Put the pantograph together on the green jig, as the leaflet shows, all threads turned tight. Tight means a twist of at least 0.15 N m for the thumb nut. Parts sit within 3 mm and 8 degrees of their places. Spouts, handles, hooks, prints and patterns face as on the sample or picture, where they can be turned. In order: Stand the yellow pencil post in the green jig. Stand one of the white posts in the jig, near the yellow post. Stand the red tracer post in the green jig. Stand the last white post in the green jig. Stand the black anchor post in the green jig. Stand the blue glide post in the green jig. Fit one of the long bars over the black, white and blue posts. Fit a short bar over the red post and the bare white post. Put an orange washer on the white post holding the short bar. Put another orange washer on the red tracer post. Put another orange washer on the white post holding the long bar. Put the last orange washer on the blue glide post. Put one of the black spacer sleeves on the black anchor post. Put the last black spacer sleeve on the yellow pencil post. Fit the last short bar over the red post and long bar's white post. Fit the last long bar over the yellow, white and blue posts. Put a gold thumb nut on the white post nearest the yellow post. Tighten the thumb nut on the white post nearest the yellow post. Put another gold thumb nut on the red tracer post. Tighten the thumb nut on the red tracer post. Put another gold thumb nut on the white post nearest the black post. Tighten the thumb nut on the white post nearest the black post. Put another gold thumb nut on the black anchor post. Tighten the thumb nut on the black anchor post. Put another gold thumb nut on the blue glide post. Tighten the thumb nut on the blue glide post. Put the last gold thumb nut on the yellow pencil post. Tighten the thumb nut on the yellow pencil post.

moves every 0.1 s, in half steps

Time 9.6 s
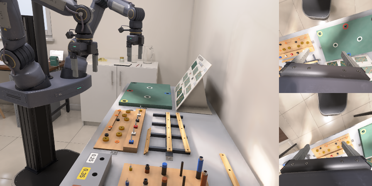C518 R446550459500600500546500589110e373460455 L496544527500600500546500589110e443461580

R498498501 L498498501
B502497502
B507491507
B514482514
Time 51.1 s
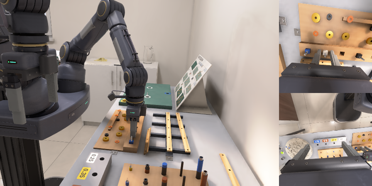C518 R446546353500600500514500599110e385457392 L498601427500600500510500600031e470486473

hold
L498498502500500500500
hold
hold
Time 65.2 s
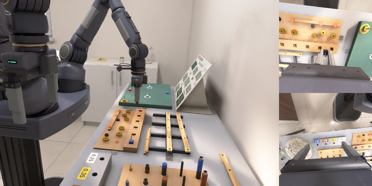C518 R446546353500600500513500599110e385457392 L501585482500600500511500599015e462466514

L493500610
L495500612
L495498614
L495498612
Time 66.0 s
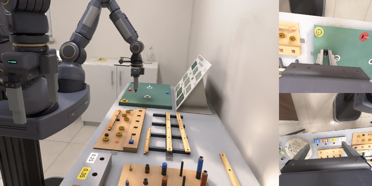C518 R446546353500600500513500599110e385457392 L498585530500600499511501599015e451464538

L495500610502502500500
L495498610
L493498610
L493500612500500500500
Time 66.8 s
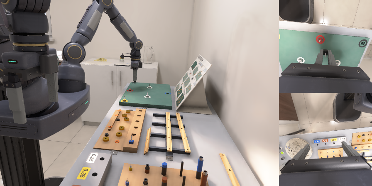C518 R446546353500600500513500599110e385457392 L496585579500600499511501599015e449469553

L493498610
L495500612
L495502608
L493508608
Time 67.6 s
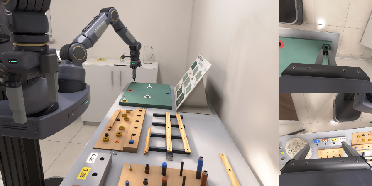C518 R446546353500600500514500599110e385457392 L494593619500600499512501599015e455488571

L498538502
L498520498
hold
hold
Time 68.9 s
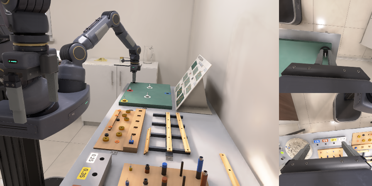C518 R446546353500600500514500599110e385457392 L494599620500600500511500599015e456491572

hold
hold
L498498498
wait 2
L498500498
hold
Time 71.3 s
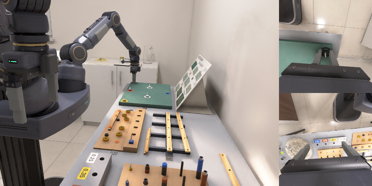C518 R446546353500600500513500599110e385457392 L494601619500600500511500599025e456491572

L498446486
L499438470
L500452438
L501472406
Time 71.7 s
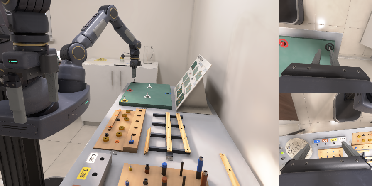C518 R446546353500600500514500599110e385457392 L494590615500600500511500599028e453482566

L499488392
L499496392
L499498390
L501498390
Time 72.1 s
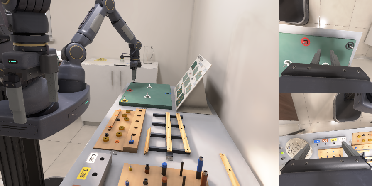C518 R446546353500600500513500599110e385457392 L495588588500600500511500599031e450472557

L499498390
L499500392
L499500388
L499498388
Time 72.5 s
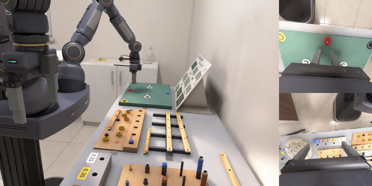C518 R446546353500600500513500599110e385457392 L495588567500600500511500599031e449467549

L499498390
L501498390
L499500394
L499500392
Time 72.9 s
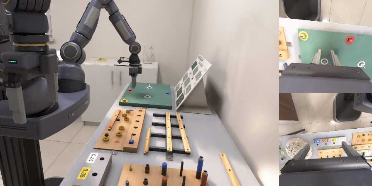C518 R446546353500600500513500599110e385457392 L495588543500600500512500599031e451464541

L499498392
L499498388
L501500390
L501500390
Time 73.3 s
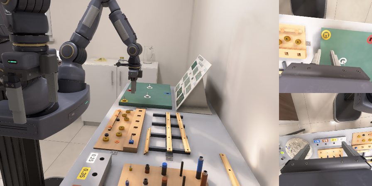C518 R446546353500600500514500599110e385457392 L496588516500600500512500599031e455464531

L499498394
L499498390
L499498392
L499498390e520510441
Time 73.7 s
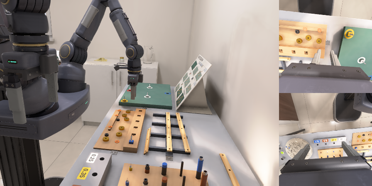C518 R446546353500600500513500599110e385457392 L496588495500600500511500599031e459464517

L499500394e520512443
L499500392
L499498392
L501498392
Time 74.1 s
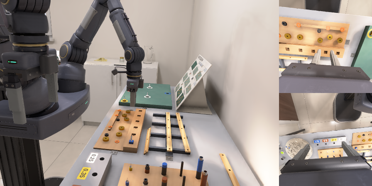C518 R446546353500600500513500599110e385457392 L496588471500600500511500599031e463467503

L501498392
L499498394
L499498392
L499500390
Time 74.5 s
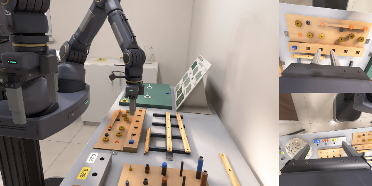C518 R446546353500600500514500599110e385457392 L496587444500600500511500599031e464472488

L501500394
L501500394
L501502400
L499506410
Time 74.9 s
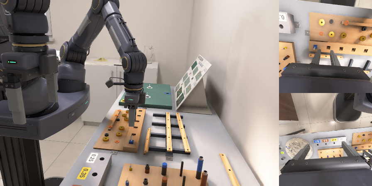C518 R446546353500600500514500599110e385457392 L497588423500600500511500599031e464481473

L498512440
L499518470
L500512492
hold
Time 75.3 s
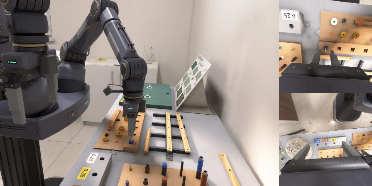C518 R446546353500600500513500599110e385457392 L497591411500600500511500599031e465487466

L500498502
hold
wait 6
L498500504
hold
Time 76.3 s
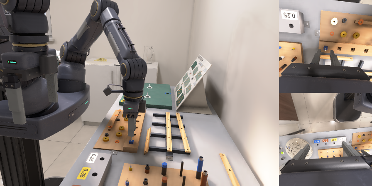C518 R446546353500600500514500599110e385457392 L497591411500600500511500599031e465487467

L500498504
hold
hold
L496510502
L496524502
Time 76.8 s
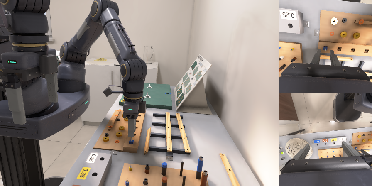C518 R446546353500600500513500599110e385457392 L497593412500600500511500599031e465487466

L496536502
L498538502
L498530502
L498520502
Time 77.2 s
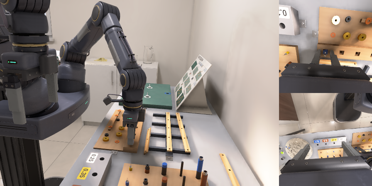C518 R446546353500600500513500599110e385457392 L497600412500600500511500599031e466491464

hold
hold
L498498502500500500469
hold
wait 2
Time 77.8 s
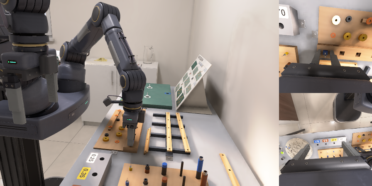C518 R446546353500600500514500599110e385457392 L496601412500600500511500599031e466492464

hold
hold
L500500502
hold
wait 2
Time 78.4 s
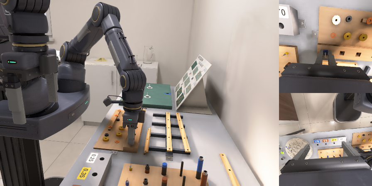C518 R446546353500600500513500599110e385457392 L497601412500600500511500599015e467492464

L498482502
L500464504
L502440512
L507428526
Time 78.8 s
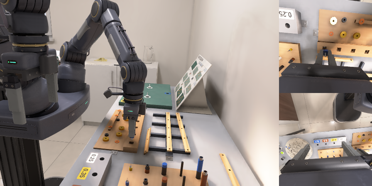C518 R446546353500600500513500599110e385457392 L497592413500600500511500599015e465487466

L518440559
L529464587
L535484601
L537494605
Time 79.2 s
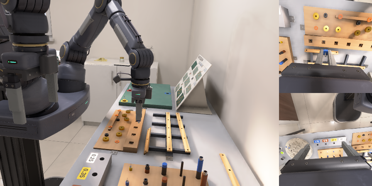C518 R446546353500600500513500599110e385457392 L503585429500600500512500599015e466478479

L535498605
L535498605
L535498607
L535500605
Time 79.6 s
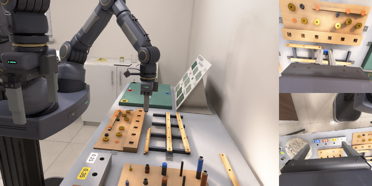C518 R446546353500600500514500599110e385457392 L512585454500600500512500599015e469474493

L535500603
L535498603
L535498605
L535498605
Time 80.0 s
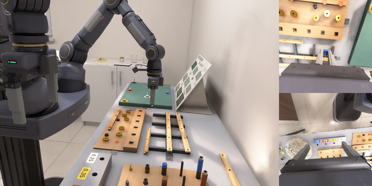C518 R446546353500600500514500599110e385457392 L519585474500600500512500599015e471473507

L535500603
L535500601
L535498603
L535498603
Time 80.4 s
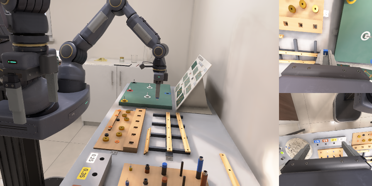C518 R446546353500600500513500599110e385457392 L527585496500600500512500599015e473474519

L535498603
L535498603
L535498601
L535500601
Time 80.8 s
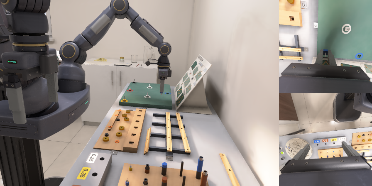C518 R446546353500600500513500599110e385457392 L535585519500600500512500599015e474477529

L535500605
L533498601
L535498603
L535502601
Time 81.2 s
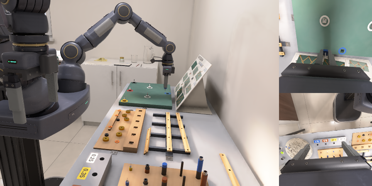C518 R446546353500600500514500599110e385457392 L543585541500600500511500599015e477484539

L533510599
L531520593
L522538567
L513554538
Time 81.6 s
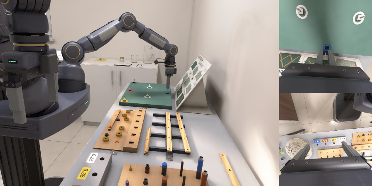C518 R446546353500600500514500599110e385457392 L550590561499600499511501599015e482495546

L504550514
L500538504
L498520500
hold
